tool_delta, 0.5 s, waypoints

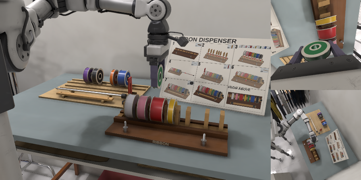R 73 226 750, 1 100 3, -34 3 -94, 83. Base. Camera 383, -1 33 94, 100 2 0

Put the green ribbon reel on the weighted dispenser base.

R597552517498501500495 B500500500
